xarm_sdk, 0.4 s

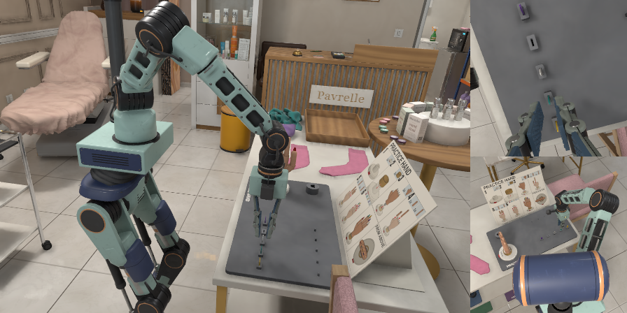R 475 -189 96, 0 0 -100, 100 -1 0, 19. Base. Camera 497 -1003 693, -13 90 -42, 99 16 5
arm.set_servo_cartesian([475.3, -188.7, 95.7, -180.0, -0.3, 89.5])
arm.set_gripper_position(117)
base.move(0.0, 0.0, 0.0)

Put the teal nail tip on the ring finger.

arm.set_servo_cartesian([474.9, -190.4, 82.3, -179.9, 0.4, 90.2])
base.move(-0.2, 0.3, 0.0)
